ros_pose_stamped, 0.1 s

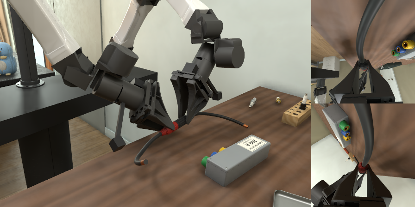R 485 61 59, 51 72 -47, -72 5 -70, 21. L 490 133 62, 1 -72 -70, 100 -4 6, 21. Camera 802 -402 360, -56 73 -39, 78 62 4
right_pose: {position: {x: 0.4850, y: 0.0613, z: 0.0594}, orientation: {x: -0.689, y: 0.511, z: 0.013, w: 0.514}}
right_gripper: {position: 0.0207}
left_pose: {position: {x: 0.4899, y: 0.1326, z: 0.0619}, orientation: {x: 0.671, y: 0.630, z: -0.263, w: 0.289}}
left_gripper: {position: 0.0207}

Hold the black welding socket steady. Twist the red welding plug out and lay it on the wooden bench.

right_pose: {position: {x: 0.4852, y: 0.0618, z: 0.0583}, orientation: {x: -0.687, y: 0.454, z: -0.062, w: 0.564}}
right_gripper: {position: 0.0107}
left_pose: {position: {x: 0.4898, y: 0.1329, z: 0.0616}, orientation: {x: 0.670, y: 0.632, z: -0.262, w: 0.288}}
left_gripper: {position: 0.0107}
